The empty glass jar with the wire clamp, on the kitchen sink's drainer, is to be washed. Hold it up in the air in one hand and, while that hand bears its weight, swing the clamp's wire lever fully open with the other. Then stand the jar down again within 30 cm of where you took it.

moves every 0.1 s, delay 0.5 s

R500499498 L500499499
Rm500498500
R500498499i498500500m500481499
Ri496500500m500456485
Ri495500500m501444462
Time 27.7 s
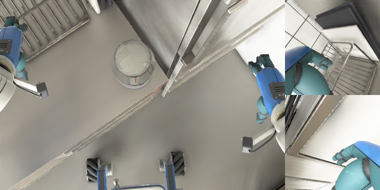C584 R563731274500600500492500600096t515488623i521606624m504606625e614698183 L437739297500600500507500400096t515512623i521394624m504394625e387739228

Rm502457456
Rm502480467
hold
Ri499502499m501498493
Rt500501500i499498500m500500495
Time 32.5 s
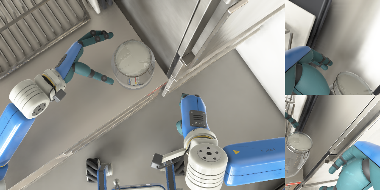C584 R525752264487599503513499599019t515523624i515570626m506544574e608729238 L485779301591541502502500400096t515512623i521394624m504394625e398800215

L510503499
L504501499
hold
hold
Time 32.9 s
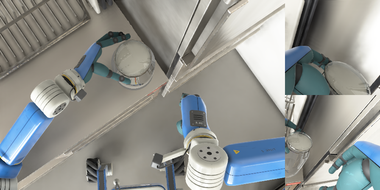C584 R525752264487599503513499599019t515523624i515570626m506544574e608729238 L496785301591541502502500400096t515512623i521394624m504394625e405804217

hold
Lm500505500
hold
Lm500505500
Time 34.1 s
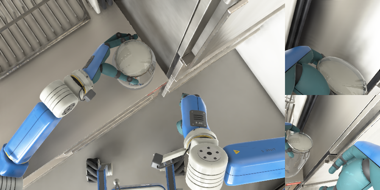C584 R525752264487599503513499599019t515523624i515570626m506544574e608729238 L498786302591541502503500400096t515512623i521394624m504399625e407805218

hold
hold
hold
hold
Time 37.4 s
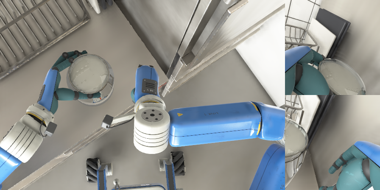C584 R500765282483598503520500598019t515523624i515570626m506544574e586734254 L471764288586540530533499406089t514505625i521401626m504401626e393802207

R469506504500502500500
R471504504
R477502503e477496505
R485500501501501500500e484496503
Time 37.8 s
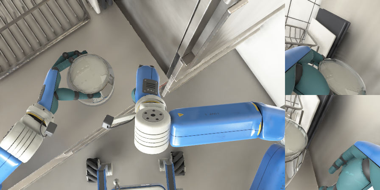C584 R500765282483598503520500598019t515523624i515570626m506544574e584734254 L471764288586540530533500406089t515505625i520401626m504401626e393802207

R491498499
R496498499
hold
hold
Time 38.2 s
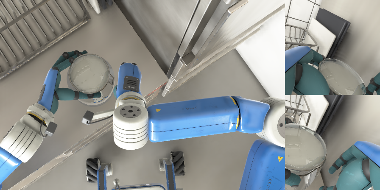C584 R487768284483599503522501598019t515523624i515570626m506544574e572734258 L470764288587540530533499406089t515505625i520401626m504401626e393802207

hold
Rt500511500i501487500
Rt500512500
Rt500512500i500493499
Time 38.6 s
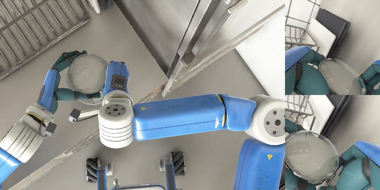C584 R483768285483599504523500597019t515523624i515570626m506544574e569733259 L470764288587540530533500406089t515505625i520401626m504401626e393802207

R501499498t501500500i500496499
Rt502513495i503482494m500500499
Rt503526489i505469487m500500497
Rt504535484i507463481
Rt504535483i507463480m500500497
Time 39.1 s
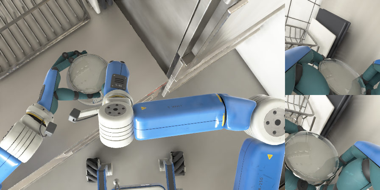C584 R484768285483598504522500597008t515530625i516563627m506544574e569733259 L470764288586540530533500406089t515505625i520401626m504401626e393802207

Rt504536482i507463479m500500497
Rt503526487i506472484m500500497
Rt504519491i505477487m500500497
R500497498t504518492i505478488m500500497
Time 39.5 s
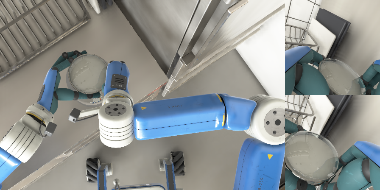C584 R484768285483599504523500597006t516531624i517560626m506544572e569733259 L470764288586540530533500406089t515505625i520401626m504401626e393802207

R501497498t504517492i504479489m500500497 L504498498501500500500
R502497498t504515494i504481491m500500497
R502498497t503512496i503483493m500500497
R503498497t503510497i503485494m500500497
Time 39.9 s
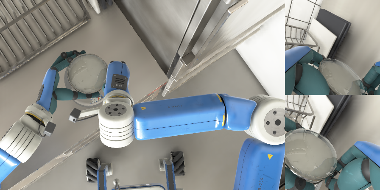C584 R484768285484599504523500597000t515543620i517550623m506544569e569733259 L470764288586541530533499406089t515505625i521401626m503401626e392801207

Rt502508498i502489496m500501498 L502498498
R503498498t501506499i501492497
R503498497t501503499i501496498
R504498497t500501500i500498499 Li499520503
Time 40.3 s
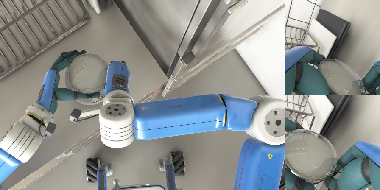C584 R484768285484599504523500597000t515542621i517550623m506544565e570733259 L470764288586540530533500406089t515505625i521401626m503401626e393802207

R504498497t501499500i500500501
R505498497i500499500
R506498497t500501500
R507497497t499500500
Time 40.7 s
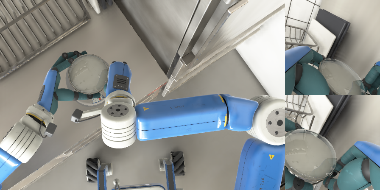C584 R485768285483599504522500597000t516541622i517550623m506545563e571734259 L471764288587540530533500405089t515505625i521401626m503401626e393802207

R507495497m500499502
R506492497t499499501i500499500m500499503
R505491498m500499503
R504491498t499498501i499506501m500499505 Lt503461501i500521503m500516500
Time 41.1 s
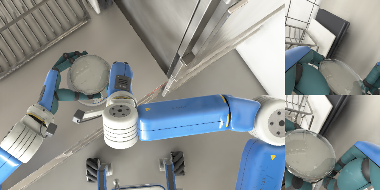C584 R486768284483598504522500597000t517539623i517552625m506545563e572734258 L471764288587540530533500405089t516505625i520401626m503402626e393802207

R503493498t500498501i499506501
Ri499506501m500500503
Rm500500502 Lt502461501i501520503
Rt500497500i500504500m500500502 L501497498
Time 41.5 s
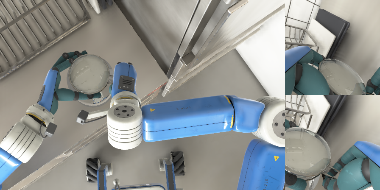C584 R488766284483598504522500597000t516538623i517553625m506544565e574733258 L471764288587540530533500405089t516505625i520400626m503402626e393802207

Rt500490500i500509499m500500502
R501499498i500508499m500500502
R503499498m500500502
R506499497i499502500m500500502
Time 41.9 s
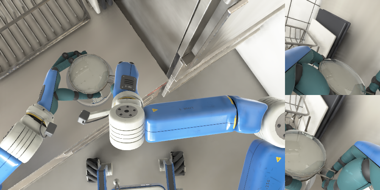C584 R489764284483598504522500597000t515536624i516559626m506544570e574732257 L470764288586540530533500406089t516505625i520401626m503402626e393802207

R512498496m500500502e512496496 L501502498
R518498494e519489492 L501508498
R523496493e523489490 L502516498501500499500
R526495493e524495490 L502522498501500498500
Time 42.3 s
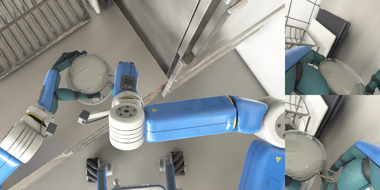C584 R489765284483598504522500597013t515527624i516567625m506544572e574732257 L470764288586540530533500406089t515505625i520401626m503401626e393802207

R523495494 L501526498501500498500
R518496495 L501526498
R511497496 L501522498501500499500
L501517498
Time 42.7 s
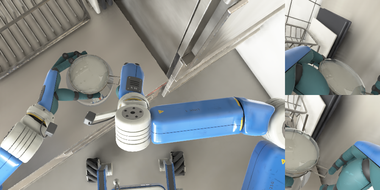C584 R495764282483598504522500597015t515526624i515568625m506543574e581729254 L470768288587540531533500406089t515505625i521401626m503401626e393805203

L500511498
L500506499
L500502499
L501501498
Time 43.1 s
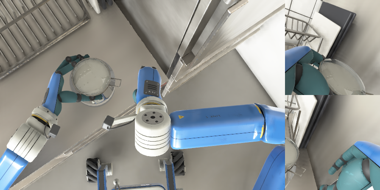C584 R503763281483598504522500597015t515526624i515568625m506543574e589729251 L471779288587538531533501406089t515505625i521401626m503401626e395811195

L501500498
hold
Lt501462501i500519503m500517500
hold
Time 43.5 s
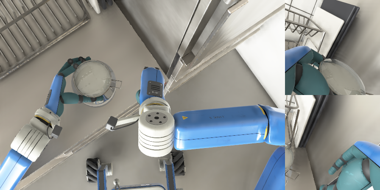C584 R503763281483598504522500597015t515526624i515568625m506543574e589729251 L471784288588537531533501406089t515505625i521401626m503401626e396813192

L501499499500500500500t500465501i500517502m500515500
Lt500485502i500508501m500507500
L500499499t500501500i500499500m500499500
Lt500503499i500496499m500498500
L500497498t500504499m500496500
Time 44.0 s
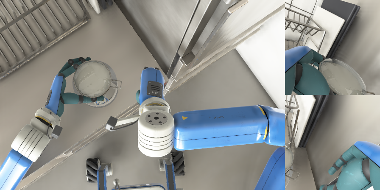C584 R503763281483598504522500597015t515526624i515568625m506543574e589729251 L471784288588536531533501406089t516505625i521401626m504401626e396813191

L499497498m500497500
L499497498
L496496497i501499500
L493494495t501497501
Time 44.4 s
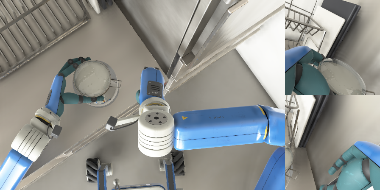C584 R503763281483598504522500597015t515526624i515568625m506543574e589729251 L470785288588536531533500406095t516508624i520397625m504399626e396813191

L485490493i501498499
L478486490t501497501
L471481488t500501500i500498499m500498500
L467476487t499502499i500495498
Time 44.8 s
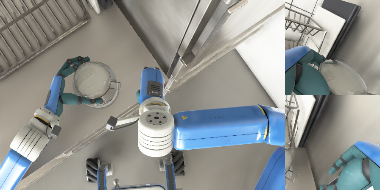C584 R503763281483598504522500597015t515526624i515568625m506543574e589729251 L469784287588536531533501406096t515511623i520400626m504397626e395812191

L469476488t499503499i500493498m500498499
L475479489
L482483492
L488486494
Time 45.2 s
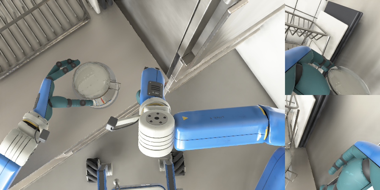C584 R503763281483598504522500597015t515526624i515568625m506543574e589729251 L461779284588537531533501406095t516509624i521402626m504396626e388808186

L493491497t500501500m501499500
L498495498
hold
hold
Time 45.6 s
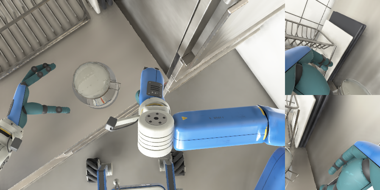C584 R503763280483598504522500597015t515526624i515568625m506543574e589729251 L448770280588537531533501406096t515512623i521395624m504394625e381801181

L501499499
hold
hold
hold
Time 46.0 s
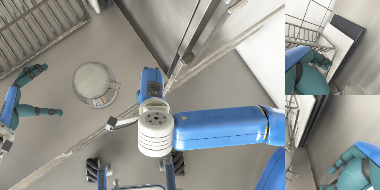C584 R503763281483598504522500597015t515526624i515568625m506543574e589729251 L447768279588536531533501406096t515512623i521395624m504394625e380799181

hold
hold
hold
hold
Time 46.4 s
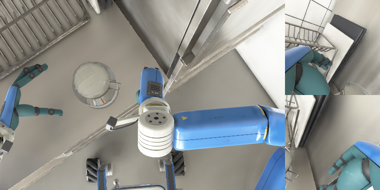C584 R503763281483598504522500597015t515526624i515568625m506543574e589729251 L447769280588536531533501406096t515512623i521395624m505394625e380799180

hold
hold
hold
hold
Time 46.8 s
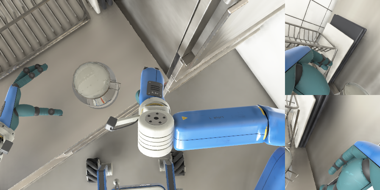C584 R503763281483598504522500597015t515526624i515568625m506543574e589729251 L447769280588536531533501406096t515512623i521395624m505394625e380799180

done
